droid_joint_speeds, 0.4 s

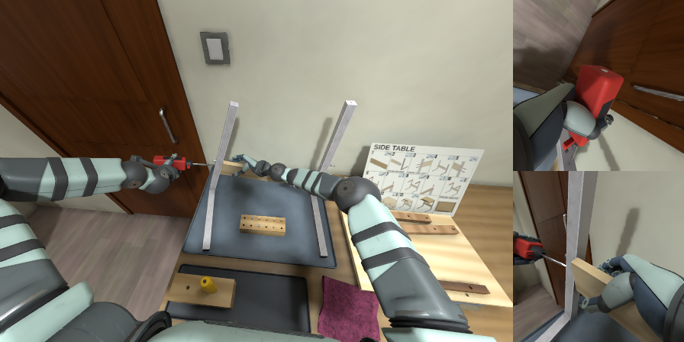R joints 90 0 38 54 -32 -5 -4, 610 155 175, -17 85 -50, 92 32 24, 50, tips 13 8 104, 18 71 105, 3 71 105, -11 70 102. L joints 135 51 18 115 21 40 120, 589 368 235, 100 -3 2, -3 -38 93, 10, tips 18 -26 101, 18 -51 104, 3 -46 101, -10 -54 101. Torso joints 709. Base. Head 6 48. Camera 134 10 700, 67 6 -74, 10 -100 0

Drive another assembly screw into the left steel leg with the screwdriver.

[0.08, 0.01, 0.00, 0.12, 0.01, 0.01, 0.02, 0.38, 0.000, 0.000, 0.000, 0.000, 0.000, 0.000, 0.000, 0.000, 0.000, 0.000, 0.000, 0.000, 0.00, 0.00, 0.00, 0.00, 0.00, 0.00, 0.00, 1.00, 0.000, 0.000, 0.000, 0.000, 0.000, 0.000, 0.000, 0.000, 0.000, 0.000, 0.000, 0.000, 0.000, 0.000, 0.000, 0.000, 0.00, 0.00]
